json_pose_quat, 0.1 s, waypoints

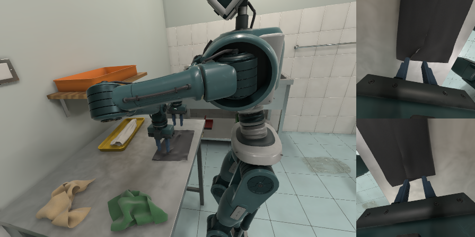R 351 -201 879, 3 0 -100, 100 -1 3, 32. L 350 54 879, 2 0 -100, -100 3 -2, 32. Base. Camera 64 645 1330, 29 -86 -42, -96 -27 -10
{"right": {"position": [0.351, -0.201, 0.879], "rotation": [0.008, 0.712, 0.702, 0.011], "gripper": 0.032}, "left": {"position": [0.350, 0.054, 0.879], "rotation": [0.006, -0.697, 0.717, -0.007], "gripper": 0.032}, "base": [0.000, 0.000, 0.000]}

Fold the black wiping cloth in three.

{"right": {"position": [0.351, -0.201, 0.881], "rotation": [0.006, 0.712, 0.702, 0.008]}, "left": {"position": [0.349, 0.054, 0.879], "rotation": [0.000, -0.705, 0.709, 0.001]}}
